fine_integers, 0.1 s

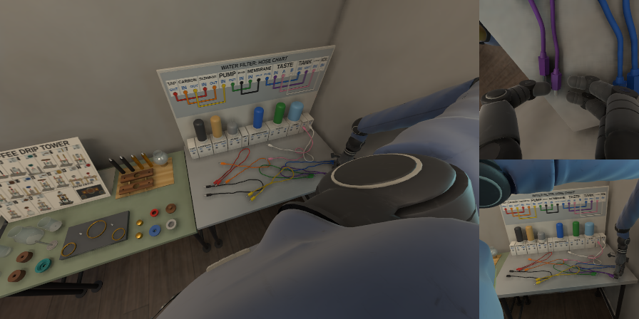R 242 -883 7, -14 15 -98, 54 -82 -20, 25, tips 0 -25 159, 15 23 160, -15 23 160. Base. Head -34 52. Camera 114 -55 905, 51 -35 -79, -57 -82 -1
24204,-88314,700,-28278,-8524,1310,2528,0,-2482,15874,1517,2273,15965,-1517,2318,16018,0,0,0,-6011,9014

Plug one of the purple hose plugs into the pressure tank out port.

24685,-89063,829,-28089,-9142,1378,2610,0,-2501,15882,1517,2288,16079,-1517,2370,16054,6,0,-1,-6007,9014
